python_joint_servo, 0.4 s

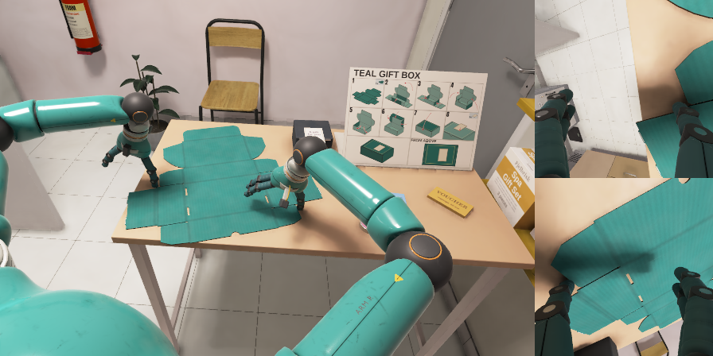R joints 120 57 -77 87 99 -65 -49, 624 -44 39, 19 38 -90, -31 90 31, 126, tips 0 -76 146, 12 74 147, -12 74 147. L joints 118 81 -81 98 -91 102 -39, 536 365 39, -5 32 -95, 14 -94 -33, 126, tips 0 74 145, 12 -74 147, -12 -74 147. Torso joints 312. Base. Camera 25 -269 667, 70 29 -66, 41 -91 4
right.servo_j([2.088, 0.990, -1.345, 1.524, 1.730, -1.129, -0.863])
right.gripper.move(0.126)
right.move_thumb(0.000, -0.076, 0.146)
right.move_index(0.012, 0.074, 0.147)
right.move_middle(-0.012, 0.074, 0.147)
left.servo_j([2.066, 1.412, -1.413, 1.708, -1.596, 1.774, -0.685])
left.gripper.move(0.126)
left.move_thumb(0.000, 0.074, 0.145)
left.move_index(0.012, -0.074, 0.147)
left.move_middle(-0.012, -0.074, 0.147)
torso.move(0.312)
base.move(0.000, 0.000, 0.000)

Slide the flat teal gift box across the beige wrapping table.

right.servo_j([2.077, 1.041, -1.321, 1.575, 1.884, -1.286, -0.817])
right.move_thumb(0.000, -0.072, 0.147)
left.servo_j([2.076, 1.411, -1.427, 1.787, -1.591, 1.781, -0.642])
left.move_thumb(0.000, 0.079, 0.144)
